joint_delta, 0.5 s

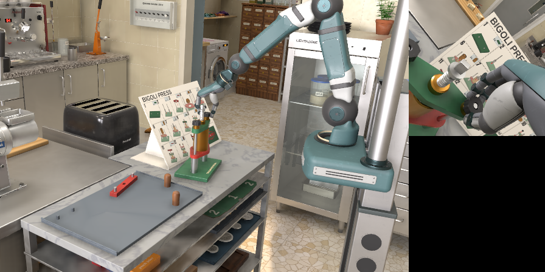R joints 10 9 125 9 -7, 540 -70 212, -1 -7 -100, 100 -7 0, 20, tips 11 28 124, 25 62 125, 5 64 125. Torso joints 708. Base. Camera 110 1444 670, 26 -91 -33, -95 -29 6

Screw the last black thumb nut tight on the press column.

R516493515488695485t510531488i497484494m500485494 B500500500
